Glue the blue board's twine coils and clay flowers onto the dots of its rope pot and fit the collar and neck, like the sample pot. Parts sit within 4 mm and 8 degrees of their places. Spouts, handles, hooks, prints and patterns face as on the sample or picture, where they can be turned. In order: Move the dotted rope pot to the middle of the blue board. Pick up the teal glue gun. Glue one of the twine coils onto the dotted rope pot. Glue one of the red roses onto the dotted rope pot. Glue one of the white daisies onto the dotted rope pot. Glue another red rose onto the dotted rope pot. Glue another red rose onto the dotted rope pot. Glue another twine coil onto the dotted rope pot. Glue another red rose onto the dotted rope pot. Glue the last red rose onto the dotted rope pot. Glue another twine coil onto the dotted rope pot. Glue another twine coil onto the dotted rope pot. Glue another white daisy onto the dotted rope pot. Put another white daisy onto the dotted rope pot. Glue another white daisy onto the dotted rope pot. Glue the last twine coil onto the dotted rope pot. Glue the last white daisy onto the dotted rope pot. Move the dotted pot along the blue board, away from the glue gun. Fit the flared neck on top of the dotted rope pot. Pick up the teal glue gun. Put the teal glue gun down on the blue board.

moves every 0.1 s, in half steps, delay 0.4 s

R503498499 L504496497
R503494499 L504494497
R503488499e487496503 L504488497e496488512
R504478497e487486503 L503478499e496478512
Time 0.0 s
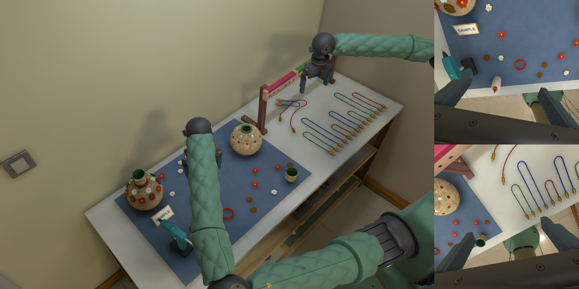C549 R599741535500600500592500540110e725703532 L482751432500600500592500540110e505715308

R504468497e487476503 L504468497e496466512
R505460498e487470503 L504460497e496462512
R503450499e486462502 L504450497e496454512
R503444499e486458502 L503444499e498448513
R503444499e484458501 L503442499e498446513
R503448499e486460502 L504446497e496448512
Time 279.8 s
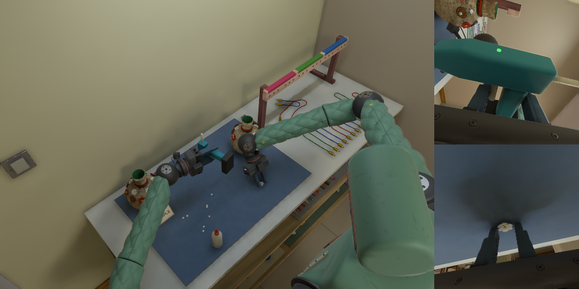C549 R543825467531586460579500562024e645730491 L494758463586500551500400501045e422766311

R498494499e485496504
R502480501503500499500
R507464508505502498496 L505492498
R517450524512504495509 L520482501503500499500e521524520
R530444542517506493500 L539474506505500498500e535540529
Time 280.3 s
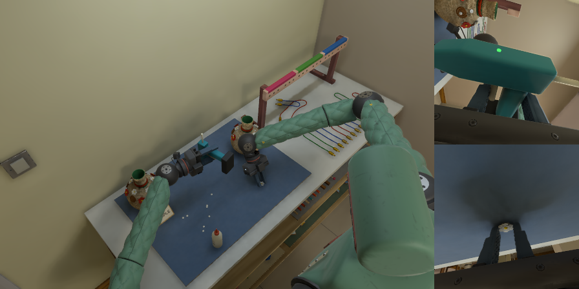C549 R543825467531586460579500562023e645730491 L494758463586500551500400501045e422766311

R544444560522508491500 L563478516507500495500e542544541
R554446574526508488509 L578482528510500494500e544538556
R557450582529508488509 L588492539510500494500
R555456581527508487509 L581498548510500494500
R556458584529508488509 L579502557510500494500e566538578
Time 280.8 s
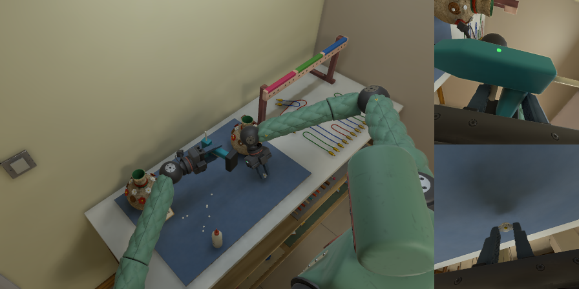C549 R548815474533589467580492559023e648724492 L499755464586498551499400498045e425769313

R558458585528508489509 L571504565512500495500e571534581
R557460582528508489509 L561506571512500495500e575532582
R559460583529508488509 L555510577510500494500
R554464576526508488509 L544512582510500494500
R545466567521506490509 L535516578509500496500
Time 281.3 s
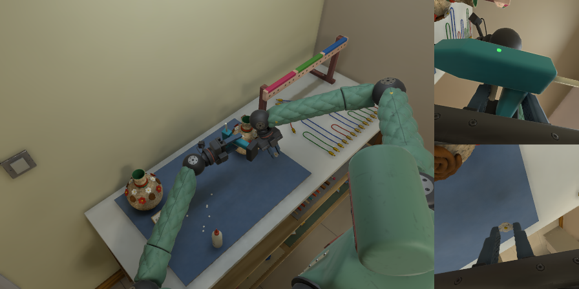C549 R562804495540591486583471548023e659715491 L520755477586489550494401490045e437779327

R535472551517506493509 L525524566509498496500e578514568
R524482532513504496509 L513526549508498497500e561510553
R511488514508502497509 L505524530e545508536
R504494502503500499509 L502514514503500499500e530504524
R499494497500500500509 L499502502501500498500e519500516
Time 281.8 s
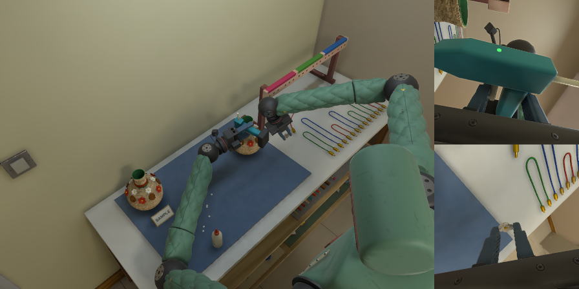C549 R575796514547588501582455535023e667709490 L532759496586482548489402481045e456786347

R500496496500500500509 Le512498513
R499496497500500500509
R499496497500500500509
R499496497500500500509 L499496497500498500495
R499496497500500500509
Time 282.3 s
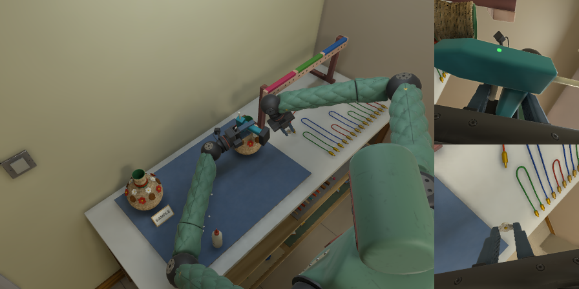C549 R578794519549587505582452531023e669708489 L534764504585478547488403477045e465788353

R499496497500500500509
R500496496500500500509
R502496496500500500509 L502496496500502500503
R501496498500500500509
R499496497500500500509
R499496497500500500509
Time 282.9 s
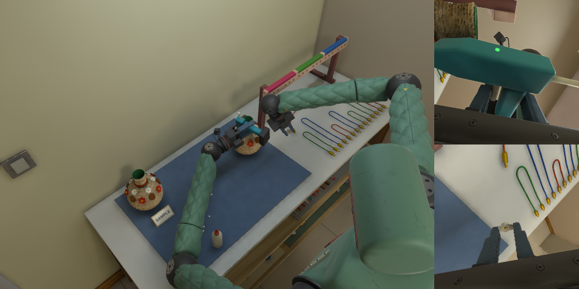C549 R578794519549587505582452531023e669708489 L534765504585478548488403478042e465788353

R500496496501500498509
R500496496500500500509
R499496497502500501509
R501496498502500501509
R501496498500500500509
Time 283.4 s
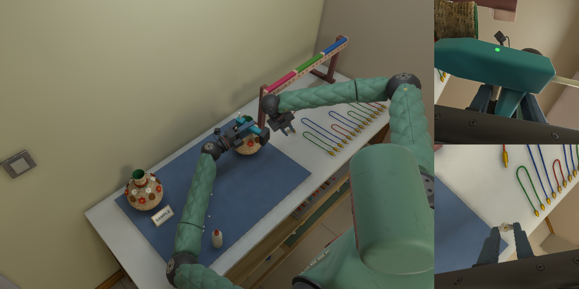C549 R578794519549587505582452531023e669708489 L534765504585478548488403478045e465788353

R499496497500500500509
R499496497500500500509
R500496496500500500509
R502496496500500500509 L498492495
R500496496500500500509 L496486485
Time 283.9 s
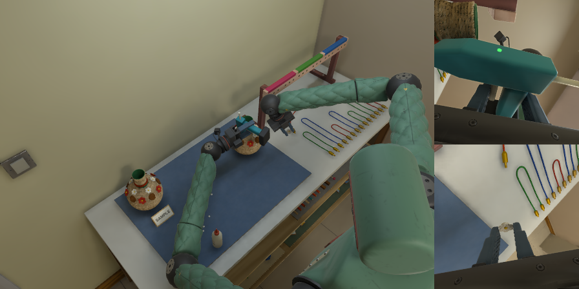C549 R578794519549587505582452531023e669708489 L534765504585478548488403478046e465788353

R496496494500500500509 L493478470497500501500
R488494483500500500509 L487470451494500504500
R480490468501500498509e473500509 L480466434492500503500e444482461
R467486450501500498509e465500512 L471468420491500504500
R454484439500500500509e455506513 L464472415491500504500
R442482433500500500509e443508516 L455476417491500504500
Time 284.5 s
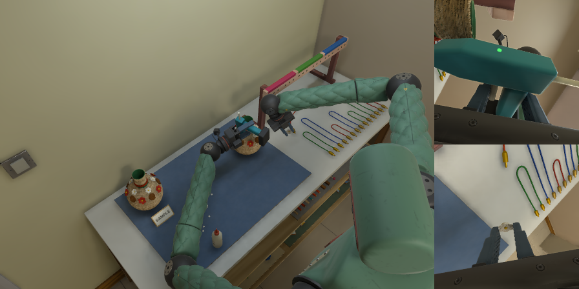C549 R578794519549587505582452531023e669708489 L533763502585479548488403478046e462788351

R430480434500500500509 L448482420490500506500
R422478441500500500509 L438484427490500506500
R415478451499500502509 L431488432490502506500e445468441
R407476467500500500509e398486520 L422496441489502504500e452468444
R403474483500500500509e388472518 L418500450491500504500e458470450
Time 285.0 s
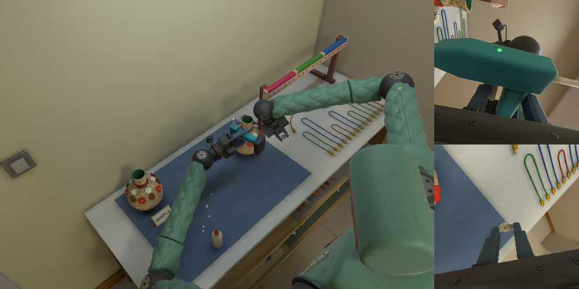C549 R568791507549587506582451531023e662708491 L525757483586486550492401487046e444782334

R403474503500500500509e385458516 L420508462491500504500e468476461
R406478518499500502509e388464509 L427510472491500504500e476480472
R411480536500500500509e394478505 L445510481494500504500e487486487
R417484545502500501509 L463506488496500503500
R431492553502500501509 L483502494
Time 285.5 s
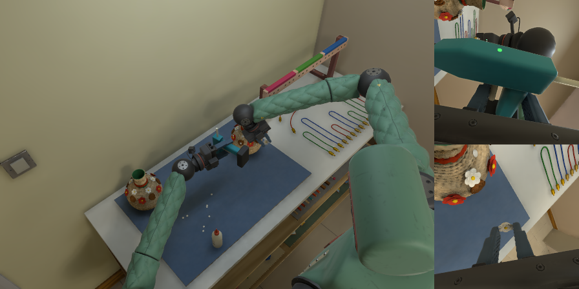C549 R549787497550587506582451531023e641705496 L509755468586494551496400495046e429773317

R444500553502500501509
R465508543500500500509
R481512529500498500509
R493506514502498501509
R498500504502500501509
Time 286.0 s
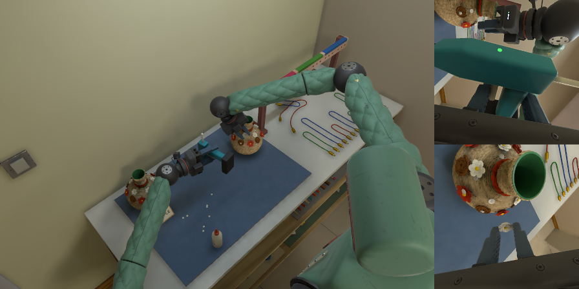C549 R524783506550587505582451531023e619699497 L494758463586500551500400501046e424769311

R501496498502500501509
R502496496500500500509
R500496496500500500509
R499496497500500500509
R499496497500500500509
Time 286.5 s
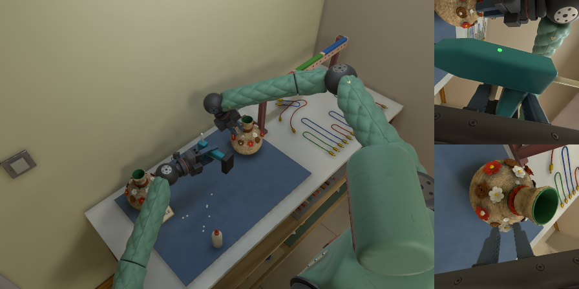C549 R518785513550587506582451531023e613701497 L494758463586500551500400501046e424769311

R499496497500500500509
R499496497500500500509
R505502494500500500509
R519520485500500500509
R530532481500500500509
R524528488500500500509
R512516499500500500509
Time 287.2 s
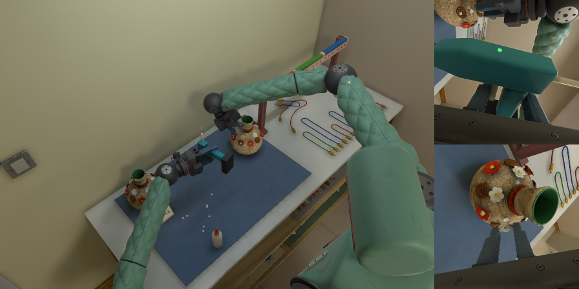C549 R518785513549587505582452531023e613701497 L494758463586500551500400501046e424770311

R504510504500500500509
R502508505500500500509
R501504503502500501509
R500498500502500501510
R501496498500500500505
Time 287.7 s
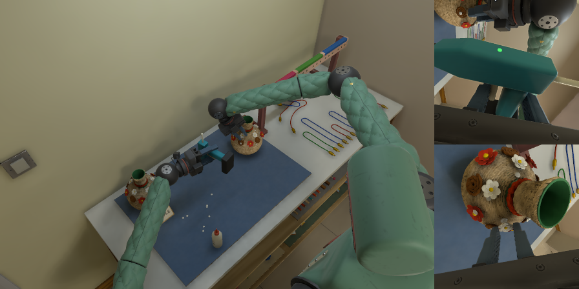C549 R523791512549587505582452532023e617704497 L494758463586500551500400501046e424770311

hold
hold
hold
hold
R502496496
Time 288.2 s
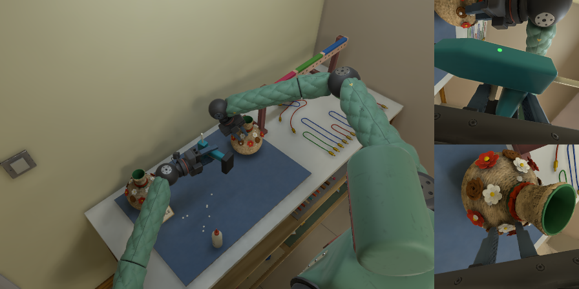C549 R523793513549587505582452531033e617704497 L494758463586500551500400501046e424770311

R502494496
R504494497
hold
hold
hold
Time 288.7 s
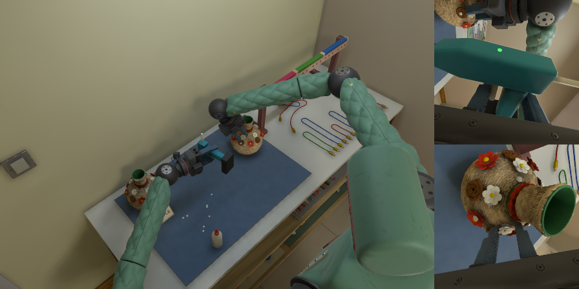C549 R523793513549587505582452531028e617704497 L494758463586500551500400501046e424770311

hold
hold
R499496497
hold
hold
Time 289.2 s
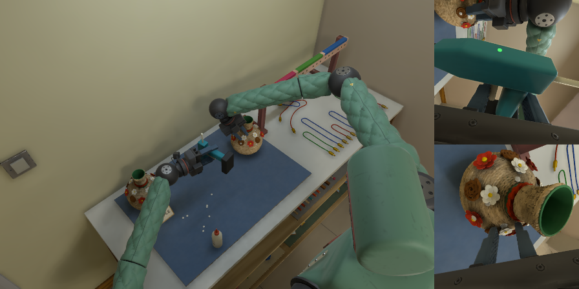C549 R524792513549587505582452531028e617704497 L494758463586500551500400501046e424770311

R500496496
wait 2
R499498497
hold
R497496496
R496492494
R496488491
R496482487
R491476491
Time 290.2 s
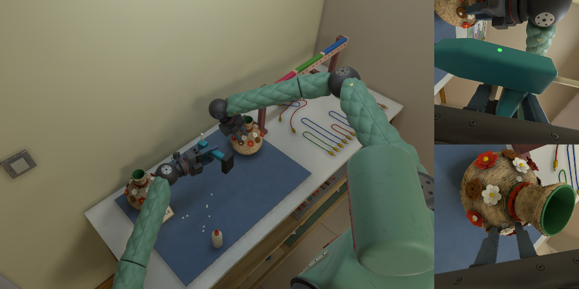C549 R523793513549587505582452531028e617704497 L494758463586500551500400501046e424770311

R479464503
R473460513
R482472509
R495490502
R501496498
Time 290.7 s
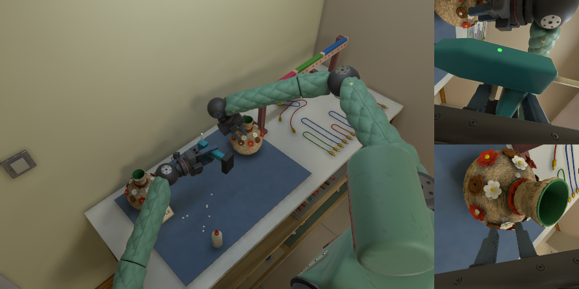C549 R522789511549587505582452531028e616703497 L494758463586500551500400501046e424770311

hold
hold
hold
hold
R502496496
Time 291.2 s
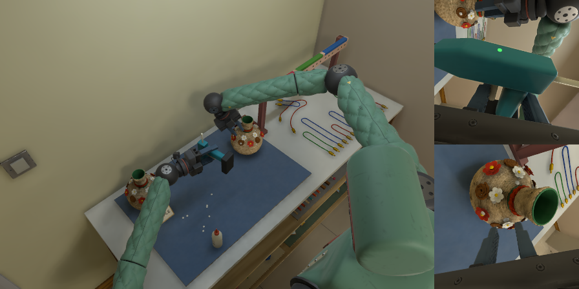C549 R518785513549587505582452531028e613701497 L494758463586500551500400501046e424770311

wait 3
R500498496503504504503
R502500492505508507500e498504499
R505502489507514513500e509504500
R506502487510520516500
R509504487512524521500
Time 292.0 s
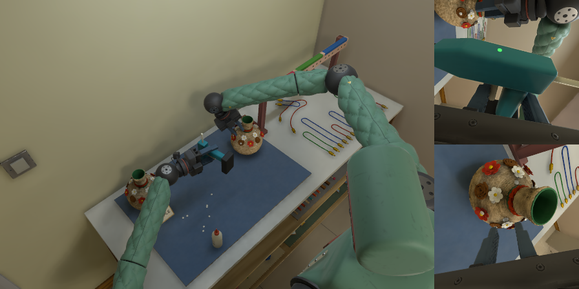C549 R519785513549587505582452531028e613701497 L494758463586500551500400501046e424770311

R508506484514526525500
R508506484514526525500
R508506484514526525500
R508506484514526525500
R507506486514526525500
